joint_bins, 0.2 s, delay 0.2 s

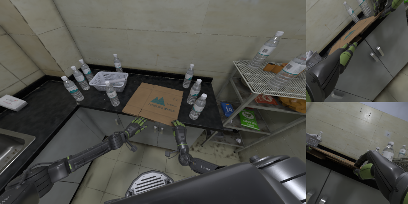R joints -10 36 -46 93 -98 -62 140, 409 -235 791, 86 0 -50, 49 -22 84, 4, tips 14 43 123, 20 61 125, 6 64 125, -12 52 119, -28 59 109. L joints 35 31 -81 92 1 -24 51, 438 3 738, 21 -22 -95, -68 67 -31, 29, tips 56 -104 75, 27 -143 96, 5 -152 103, -17 -143 100, -40 -123 86. Torso joints 466. Base. Head -13 49. Camera 97 -18 1432, 64 -15 -75, -23 -97 0

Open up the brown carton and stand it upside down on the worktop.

128 128 128 128 128 128 128 0 128 128 128 128 128 128 128 128 128 128 128 128 128 128 128 128 128 128 127 128 129 128 77 128 128 128 128 128 128 128 127 127 128 128 128 128 128 128 128 128 128 128 128 128
